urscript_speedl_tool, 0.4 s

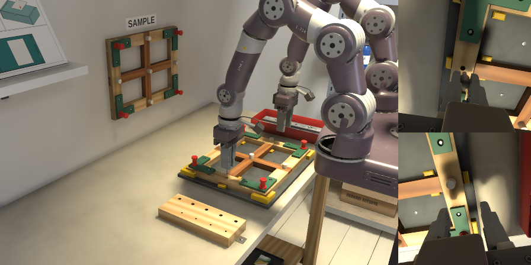R 313 561 1341, 0 100 0, 56 0 83, 46. L 96 578 1083, 1 100 0, 56 0 83, 14. Base. Camera 647, 1 40 91, 100 -2 0

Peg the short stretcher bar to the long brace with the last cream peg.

speedl(in_tool([0.000, 0.000, 0.000, 0.00, 0.00, 0.00]), a=5) # right
rq_move(130) # right
speedl(in_tool([0.000, -0.003, 0.007, 0.01, -0.01, 0.00]), a=5) # left
rq_move(255) # left
set_base([0.000, 0.000, 0.000])
